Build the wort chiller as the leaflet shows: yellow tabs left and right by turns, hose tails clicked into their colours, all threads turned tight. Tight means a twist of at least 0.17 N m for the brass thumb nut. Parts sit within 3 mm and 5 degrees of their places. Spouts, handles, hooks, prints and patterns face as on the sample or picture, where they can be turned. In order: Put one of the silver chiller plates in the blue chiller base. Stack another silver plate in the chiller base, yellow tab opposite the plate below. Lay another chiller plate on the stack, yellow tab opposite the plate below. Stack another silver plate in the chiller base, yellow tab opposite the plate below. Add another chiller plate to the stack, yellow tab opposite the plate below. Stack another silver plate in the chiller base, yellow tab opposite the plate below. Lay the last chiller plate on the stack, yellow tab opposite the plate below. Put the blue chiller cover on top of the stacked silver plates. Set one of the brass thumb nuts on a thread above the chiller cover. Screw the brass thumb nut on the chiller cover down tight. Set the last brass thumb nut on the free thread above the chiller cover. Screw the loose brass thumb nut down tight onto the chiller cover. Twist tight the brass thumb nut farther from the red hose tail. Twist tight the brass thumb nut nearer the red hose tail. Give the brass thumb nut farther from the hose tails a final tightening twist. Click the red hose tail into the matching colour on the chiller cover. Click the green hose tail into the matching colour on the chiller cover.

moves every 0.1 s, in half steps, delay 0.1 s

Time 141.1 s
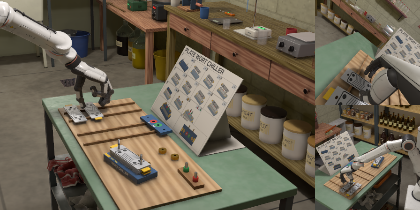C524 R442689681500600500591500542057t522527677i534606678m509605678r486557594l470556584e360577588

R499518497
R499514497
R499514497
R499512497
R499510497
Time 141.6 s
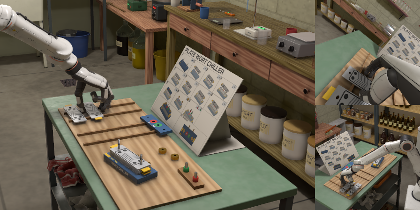C524 R442693681500600500591500542057t522527677i534606678m509605678r486557594l470556584e361578590

R499506497
hold
hold
Rt500505500i500494500m500495500
hold
Rm500495500
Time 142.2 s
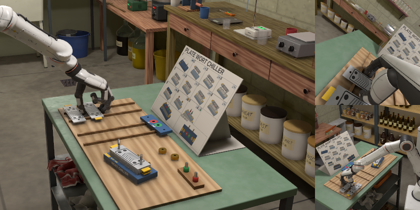C524 R442694681500600500591500542050t522530677i534602678m509602678r486557594l470556584e361578590

Rt500499500i499495500m500495500
Rt500508499i499495499m499496499r500500498l500500499
Rt501517496i499492498m499493497r500500496l500500496
Rt502526494i499490497m499491496r500500496l501500496
Rt502524495r500500496l501501496
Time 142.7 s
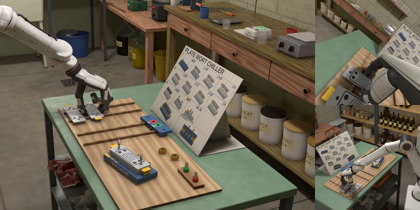C524 R442694681500600500591500542046t522532676i534600678m509600678r486557591l470556582e361578590

Rt501523495i499488498m500489497r500500496l501501496
Rr500500496
Rr500501496l500501497
Rr500501496l500501497
hold
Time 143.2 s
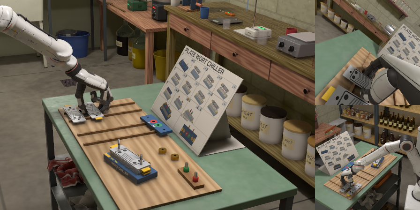C524 R442694681500600500591500542045t521533676i534600678m509600678r486557585l470558576e361578590

R500488496t502530492i498484496m499485495r499501497l500501497
R502466492t503532491i498483496m499484495r499501497
R512450472500498500500t503533491i498482496m499483495r499502498l500501498
R524450440500496500500r500502498
R533462414500494500500
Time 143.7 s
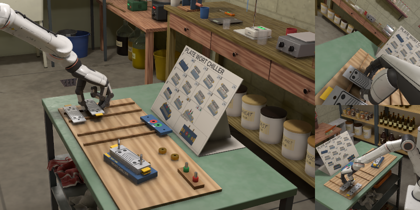C524 R444686674500600500590500543045t521533676i534599678m508599678r486559580l469559573e359575584

R538468405500494500500t503534490r500502499
R541472400500494500500
R539474403500494500500
R538474400499494502500
R538474400499494502500
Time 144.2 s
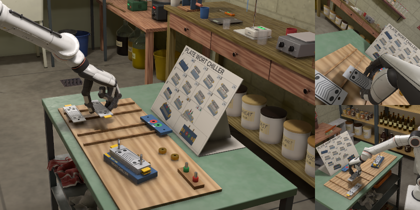C524 R454679651501600500588499548045t521533676i534599678m508599678r486561580l469559572e354571570

R540474401500494500500
R539476403500494500500
R539476403497494501500
R540476401498494499500
R539480403500494500500
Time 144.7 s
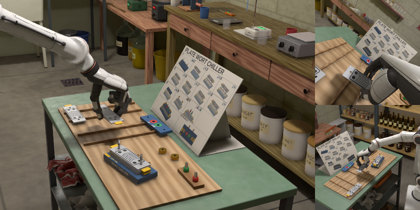C524 R466672621500600501585499553045t521533676i534599678m508599678r486561580l469559572e352570563

R538486400499494502500
R539490399497494501500
R540494401498494499500
R539496403498494499500
R540496401498494499500
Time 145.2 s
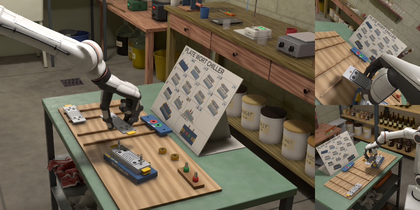C524 R477670594500600501581499558045t521533676i534599678m508599678r486561580l469559572e357571559

R536496408498494499500
R531498419500494500500
R522506440
R516518456498498499500
R508520475
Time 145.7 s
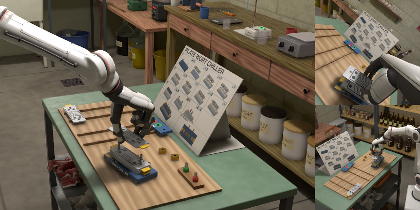C524 R485671575500600501579499562045t521533676i534599678m508599678r486561580l469559572e366573555

R503518490
R498512499
R497506501
hold
hold
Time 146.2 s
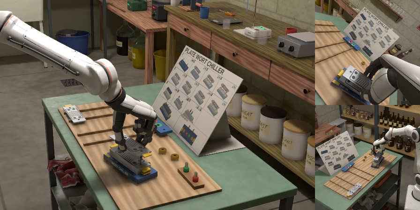C524 R486675572500600500579500562045t521533676i534599678m508599678r486561580l469559572e367574555

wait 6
R496498503
hold
hold
hold
R500500500
R500504500
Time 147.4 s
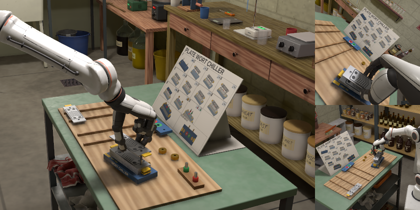C524 R486675573500600500579500562045t521533676i534599678m508599678r486561580l469559572e367574555

R497506501
R497506501
R497506501
R498506499
R498506499
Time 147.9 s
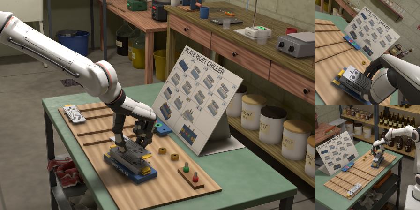C524 R486677573500600500579500562045t521533676i534599678m508599678r486561580l469559572e368574555

R497506501
R497504501
hold
R498500499
hold
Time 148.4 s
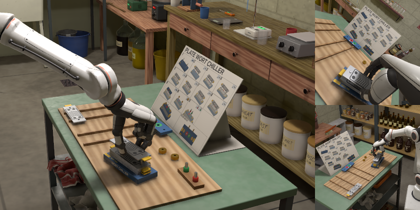C524 R486678573500600500579500562045t521533676i534599678m508599678r486561580l469559572e368574555

hold
hold
R497500501
R497504501500502500500
R500508500
R500510500
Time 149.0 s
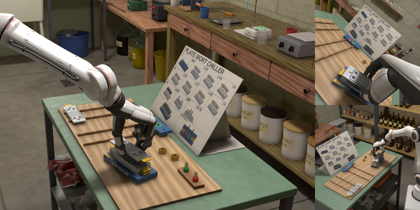C524 R486680573500600500579500561045t521533676i534599678m508599678r486561580l469559572e369574555

R497508501
R497508501
R498508499
R498510499
R498510499
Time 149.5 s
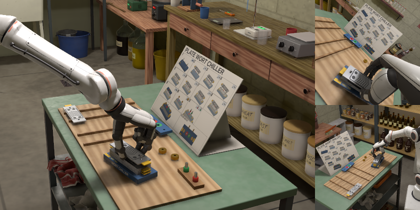C524 R486683573500600500579500561045t521533676i534599678m508599678r486561580l469559572e370575555

R497510501
R497508501
R497508501
R498506499
hold
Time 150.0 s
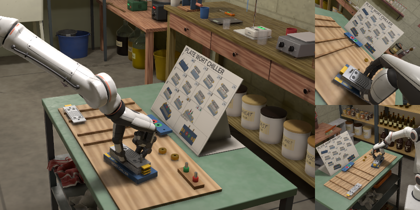C524 R486685573500600500579500561045t521533676i534599678m508599678r486561580l469559572e371575555

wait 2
Rt502517496i499491498m500491497
Rt500499500i500499500m500499500
Ri500501500m500501500
R497500501t500499500i500502500m500502500
Rt500499500i500502500m500502500
Rt500498500i500503500m500502500
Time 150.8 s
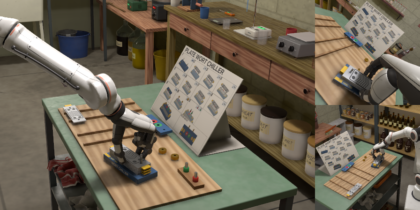C524 R486686573500600500579500561051t521530676i534602679m509602678r486561580l469559572e371575555

Rt500498500m500503500
Ri500503500r500499501l500499501
Rt501500500i500501500m500501500r500496504l501497504
Rt500501500r500497509l501497508
Rr500500507l500499506
Ri500499499r500500504l500499503
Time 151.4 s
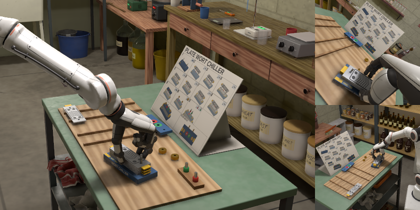C524 R486686573500600500579500561054t521529676i534604679m509604678r486558587l469556579e371575555

Rr500500503l501500502
R498486499t500498500i500502499m500502499l501500502
R500464500i500502500r500500503l501500502
R494442508r500500503l500500503
R483428525
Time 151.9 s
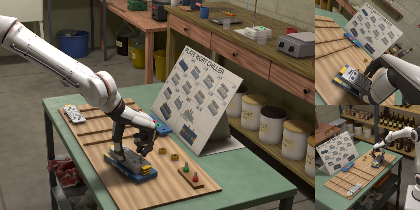C524 R485679574500600500579499561057t521528676i534605678m509606677r486558592l470556583e368574555

R469438547500502500500r500499502
R454468571499504502500l501500501
R447494585499506502500
R445498589500506500500
R443498588500504500500
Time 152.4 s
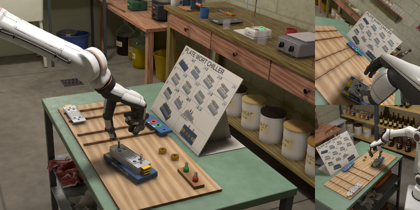C524 R475671590500600500581500558057t521527676i534605678m509606677r486557594l470556584e354570559

R444502586500504500500
R443506588500506500500
R443508588502506501500
R443508588502504501500
R444508586502504501500
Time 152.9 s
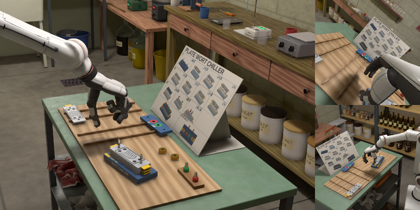C524 R460672615500600500584500554057t521527676i534605678m509606677r486557594l470556585e345569560

R443510588502506501500
R444510586500506500500
R444510586500506500500
R445510589502506501500
R446510587502504501500
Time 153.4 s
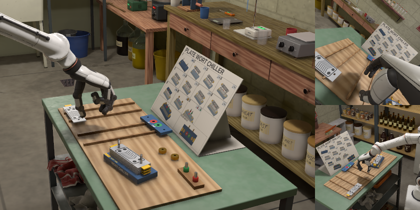C524 R445675639501600499587500550057t521527676i534605678m509606677r486557594l470556585e344569563

R444510586502504501500
R445510584502506501500
R448510583502506501500
R451512576502504501500
R457514566502504501500
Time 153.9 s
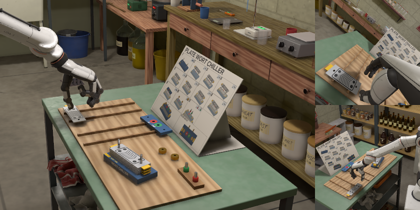C524 R429679665501600499589500545057t521527676i534605678m509606677r486557594l470556585e347570571

R468520549
R480524530
R491526513502500501500
R496520503
R499514497
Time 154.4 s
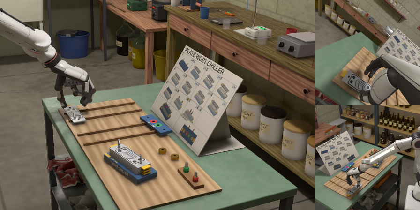C524 R424685673500600499590500544057t521527676i534605678m509606677r486557594l470556585e349571577

hold
hold
hold
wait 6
R502498496
hold
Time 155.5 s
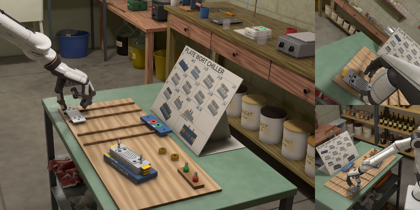C524 R424686673500600500590500544057t521527676i534605678m509606677r486557594l470556585e349572577

hold
hold
R501514498
R501528498
R501534498
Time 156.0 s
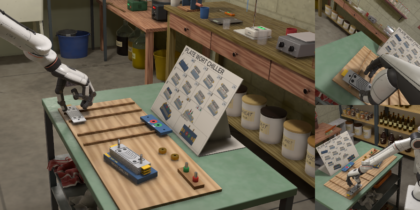C524 R424689673500600500590500544057t521527676i534605678m509606677r486557594l470556585e350572579

R499528497
R499520497
R499514497
hold
hold
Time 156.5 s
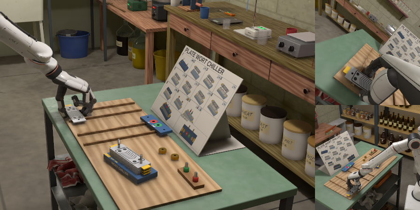C524 R424694673500600500590500544057t521527676i534605678m509606677r486557594l470556585e352573581

hold
Rt500502500i500498500m500498500
Rt500505500i500496500m500492500
Rm500496500
Rt500504500i500496500m500496500
Rt500499500i500496500m500501500
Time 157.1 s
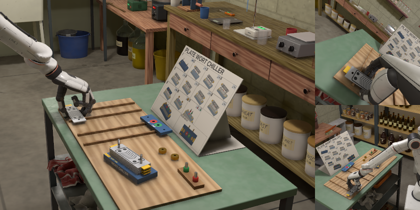C524 R424694673500600500590500544049t521531677i534602678m509601678r486557594l470556585e352573581

hold
Rt500508499i499498500m500497500r499500499l500500499
Rt501519497i499495499m500492498r500500496l500500496
Rt502526494i498491498m500489497l501500496
Rt502523495i499490498r500500496l501501496
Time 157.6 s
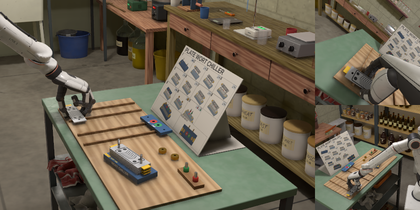C524 R424694673500600500590500544046t521533676i534601678m509601678r486557590l470556581e352573581

Rt502523494i499488497m500487496r500500496l501501496
Rr500500496
Rr500501496l500501497
R501496498t502527493i498487497m499486495r500501496l500501497
R503478495t503532491i498484497m499484495r499501496l500501497
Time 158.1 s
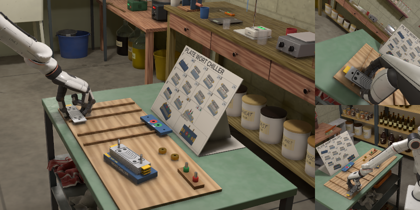C524 R425694672500600500590500544045t521533676i534600678m509600678r487557584l470558576e352573581

R507456486t503533491r499501497l500501497
R523450460500498500500r499501497
R539456433500496500500i498484496m499484495r500502498l500501498
R550466418502496501500
R552472412502494501500
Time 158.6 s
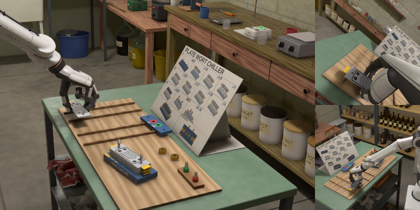C524 R434683657500600501589500546045t521534676i534600678m509600678r486559580l469559572e348570570

R553476410500494500500r499502499
R554476409498494499500
R553476410498494499500
R553476410500494500500
R553476410
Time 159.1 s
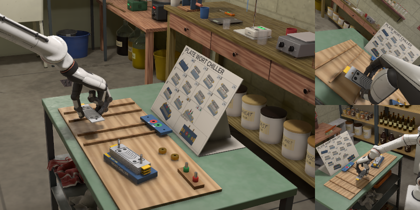C524 R449677633500600501586499551045t521534676i534600678m509600678r485561579l469559572e344569562

R553476410497496501500
R555476411497494501500
R556476410498492499500
R554482409498494499500
R554486409498494499500
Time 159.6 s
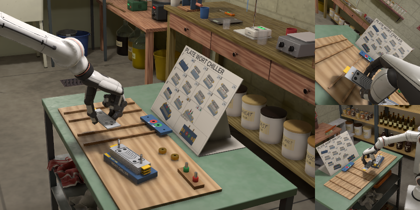C524 R464671608500600500583500556045t521534676i534600678m509600678r485561579l469559572e346569560

R556490410498494499500
R556494410498494499500
R552496412500494500500
R551496414500496500500
R544498424498496499500
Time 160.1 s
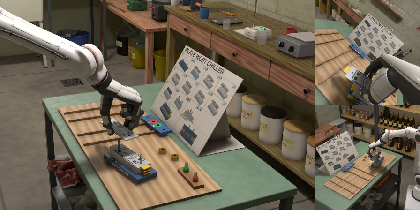C524 R479670584500600501580500560045t521534676i534600678m509600678r485561579l469559572e358571558

R539502434498496499500
R527512453
R518518469499498497500
R507520486
R500516496498500499500
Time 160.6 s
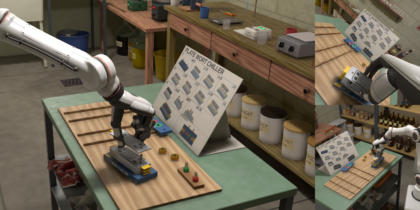C524 R485673574500600500578500562045t521534676i534600678m509600678r485561579l469559572e366573555

R496508503
hold
hold
R498498499
hold
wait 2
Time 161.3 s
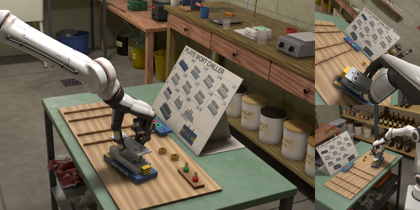C524 R485675574500600500579500562045t521534676i534600678m509600678r485561579l469559572e366573555

hold
hold
R496498503
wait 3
R498500499
R496502498
R496506498
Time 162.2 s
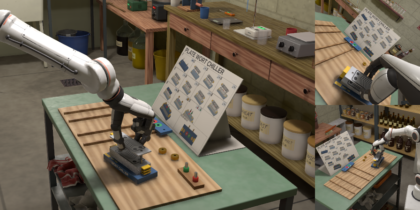C524 R484675574500600500579500562045t521534676i534600678m509600678r485561579l469559572e366573556

R498506499
R499506502
R497506501
R497508501
R498506499
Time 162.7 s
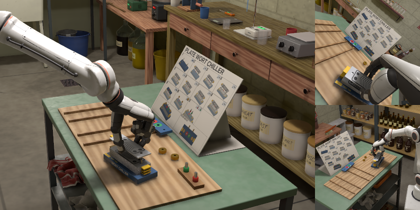C524 R484677574500600500579500562045t521534676i534600678m509600678r485561579l469559572e367573555

R498504499
R498502499
hold
hold
hold
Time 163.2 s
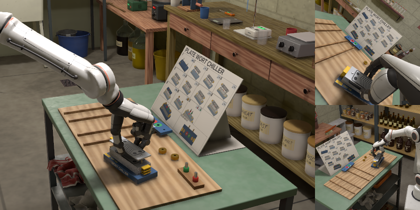C524 R484678574500600500579500562045t521534676i534600678m509600678r485561579l469559572e367574555

R499500502
R499506502
R500508500
R498510499
R498508499
R497508501
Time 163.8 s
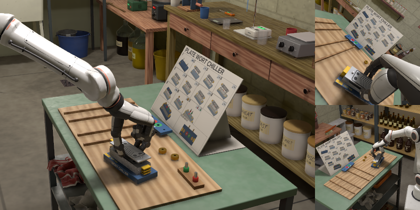C524 R484681574500600500579500562045t521534676i534600678m509600678r485561579l469559572e368574555

R497510501
R497510501
R498510499
R498508499
R498506499
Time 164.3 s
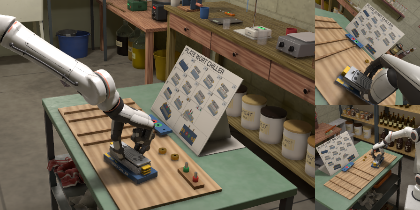C524 R484684574500600500579500562045t521534676i534600678m509600678r485561579l469559572e369574555

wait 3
R497500501t501517496i499492498m500492497
Rt500499500i500499500m500499500
Ri500501500m500501500
Rt500499500i500502500m500502500
Rt500499500i500502500m500502500
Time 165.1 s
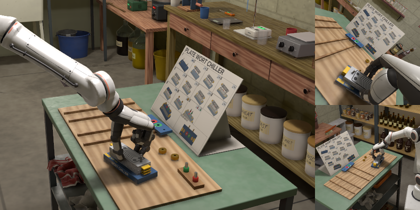C524 R484685575500600500579500562050t521531677i534602678m509602678r485561579l469559572e369575555

Rt500498500i500502500m500502500
hold
Rr500499501l500499501
Rr500500505l501498505
Rr500498505l500498504
Rr500497509l501498507
Rr500499506
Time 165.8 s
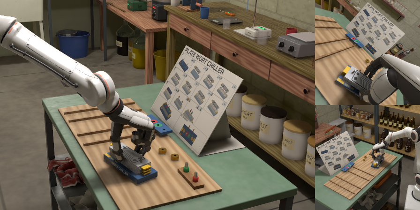C524 R484685575500600500579500562053t521529677i534604678m509604678r486559584l469557576e369575555

Rr500500505l501500504
R498486499t500498500i500502500m500502500r500500503l501500502
R500464500r500500503l501500502
R502444510m500502500l500500502
R506436528500502500500r500500502l500500502
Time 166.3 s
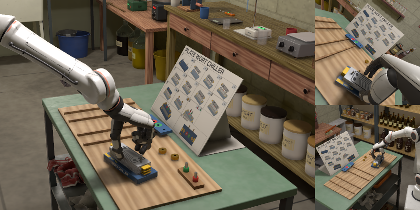C524 R484679575500600500579500562056t521528677i534605678m509605678r486558592l470556582e367574556

R513448554500504500500
R520474578500504500500r500499501l501499501
R525494592500504500500
R526502597500504500500
R525506596500506500500
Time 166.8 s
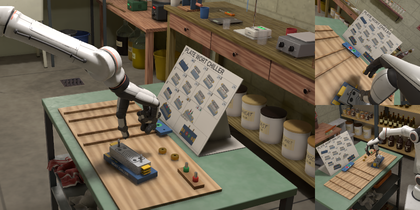C524 R490671594500600500581500559057t521527677i534605678m509606678r486557594l470555584e370575561

R525510596501506498500
R525512599501504498500
R525512596501504498500
R525512594502506496500
R525512594502506496500
